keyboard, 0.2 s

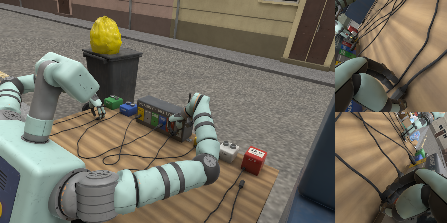R 84 519 896, 9 99 14, -85 0 53, 9, tips 14 31 104, 21 51 105, 6 53 105. L -293 552 1054, 6 99 10, -85 0 53, 29, tips 13 -18 104, 20 -60 105, 5 -60 105. Base. Camera 575, 4 42 91, 99 -10 0

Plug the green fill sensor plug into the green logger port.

R> a1 s1 x9 L> f6 w1 x8 thumb 0 -2 0 index 0 4 0 middle 0 3 0
